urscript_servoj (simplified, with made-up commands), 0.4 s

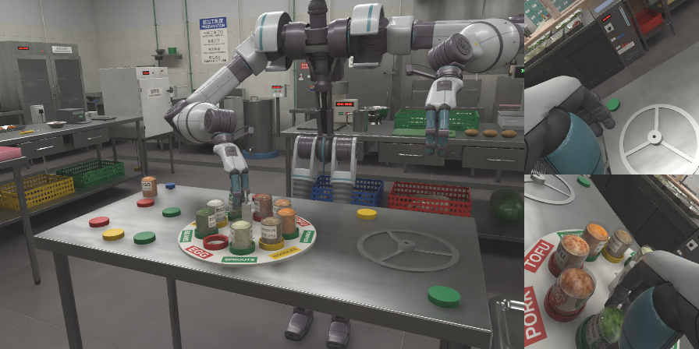R joints 50 42 -54 109 43 -61 16, 637 -90 69, 0 0 -100, 79 62 0, 45, tips 21 24 153, 31 89 155, 6 88 155. L joints 72 87 -69 123 57 -54 47, 578 440 247, 1 0 -100, -100 -1 -1, 75, tips 21 -10 153, 30 -106 155, 6 -106 155. Torso joints 539. Base. Camera 1666 423 445, -89 -37 -25, -38 92 -3
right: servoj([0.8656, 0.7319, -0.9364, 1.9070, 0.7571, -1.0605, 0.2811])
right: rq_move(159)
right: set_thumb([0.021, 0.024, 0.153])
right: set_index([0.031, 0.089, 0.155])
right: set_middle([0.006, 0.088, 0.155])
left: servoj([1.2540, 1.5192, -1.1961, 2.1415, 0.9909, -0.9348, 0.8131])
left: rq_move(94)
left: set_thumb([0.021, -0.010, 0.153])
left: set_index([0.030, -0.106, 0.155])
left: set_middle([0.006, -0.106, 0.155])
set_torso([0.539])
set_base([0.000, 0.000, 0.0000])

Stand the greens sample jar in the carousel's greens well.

right: servoj([0.8638, 0.7333, -0.9363, 1.9068, 0.7567, -1.0592, 0.2806])
right: rq_move(155)
right: set_thumb([0.021, 0.023, 0.153])
right: set_index([0.031, 0.091, 0.155])
right: set_middle([0.006, 0.089, 0.155])
left: servoj([1.2548, 1.5190, -1.1954, 2.1418, 0.9912, -0.9356, 0.8131])
left: rq_move(93)
set_base([0.000, 0.000, 0.0003])
